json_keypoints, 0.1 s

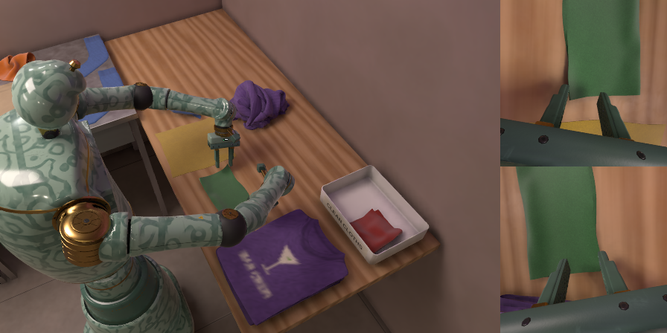R 531 -102 844, -22 33 -92, 97 17 -17, 40. L 515 130 841, -23 -34 -91, -97 16 18, 40. Base. Camera 192 -804 1984, 27 58 -77, 89 -45 -3
{"right": {"points": [557.5, -141.5, 954.3, 502.1, -106.7, 849.3, 560.1, -96.5, 839.2]}, "left": {"points": [542.1, 170.6, 950.6, 485.8, 134.5, 846.5, 544.1, 125.2, 835.6]}, "base": [0.0, 0.0, 0.000]}

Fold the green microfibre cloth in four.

{"right": {"points": [557.8, -141.5, 961.0, 504.6, -107.4, 854.0, 567.8, -96.3, 845.7]}, "left": {"points": [542.2, 171.6, 957.1, 490.6, 135.3, 850.8, 549.3, 126.0, 842.4]}, "base": [-0.1, 0.1, 0.000]}
